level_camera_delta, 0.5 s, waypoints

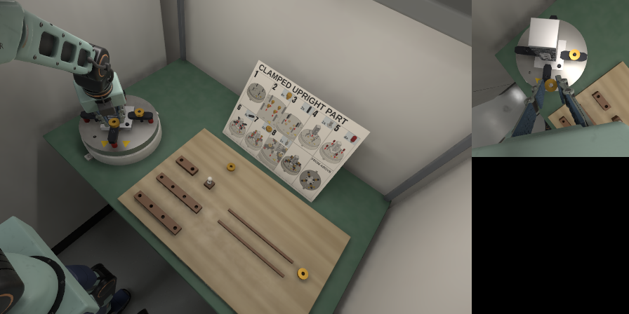R -287 630 521, -13 95 28, 90 -1 45, 28. Base. Camera 821, 10 83 55, 99 -12 0

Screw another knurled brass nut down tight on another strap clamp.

R479524511501498501472
